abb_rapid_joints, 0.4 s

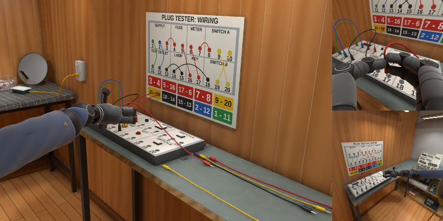R joints 7 37 -47 111 4 -17 123, 713 -23 155, 77 58 -26, 59 -80 -4, 0, tips 0 -14 159, 15 5 159, -15 12 160. Torso joints 929. Base. Camera 244 -1148 546, 47 83 -30, 87 -49 1
MoveAbsJ [7.1,36.9,-46.9,111.1,4.5,-17.0,123.0], vmax, fine, tool0;
g_MoveTo 0.2;
Set_thumb [0.0,-14.1,159.4];
Set_index [15.2,4.7,159.0];
Set_middle [-15.2,12.4,160.4];
Set_torso [929.1];
Set_base [0.0,0.0,0.0];

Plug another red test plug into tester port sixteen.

MoveAbsJ [10.0,32.3,-49.1,99.3,0.5,-1.0,121.8], vmax, fine, tool0;
g_MoveTo 0.0;
Set_thumb [0.0,-7.7,155.7];
Set_index [15.2,1.6,157.2];
Set_middle [-15.2,7.1,157.8];
Set_base [0.1,0.0,0.0];
